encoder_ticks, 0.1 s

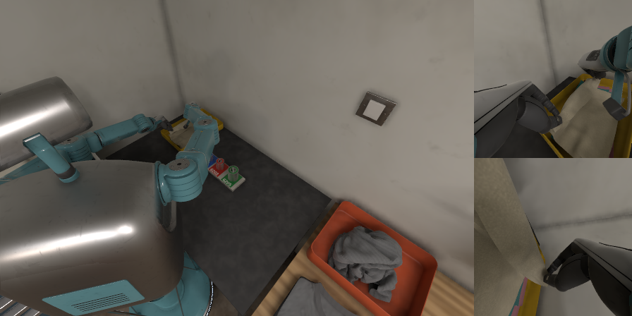R joints 79 23 -91 40 23 -31 32, 762 -335 82, 36 -52 -78, 92 34 20, 0, tips 15 39 124, 17 53 125, 6 44 67. L joints 79 -14 -91 37 44 -37 89, 645 -159 95, 9 -51 -86, -99 -11 -4, 0, tips 15 -39 123, 16 -54 124, 7 -45 63. Torso joints 306. Base. Camera -302 -305 903, 63 -15 -76, -22 -98 1
2943,2313,1013,2502,2310,1699,2412,0,15,39,124,17,53,125,6,44,67,2949,1890,1009,2473,2545,1625,3058,0,15,-39,123,16,-54,124,7,-45,63,306,0,0,2048

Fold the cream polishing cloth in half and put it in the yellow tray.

2945,2342,1007,2537,2346,1697,2376,0,16,41,123,17,51,124,6,44,66,2945,1894,994,2500,2528,1621,3087,0,16,-47,121,18,-48,122,7,-45,63,306,0,0,2048
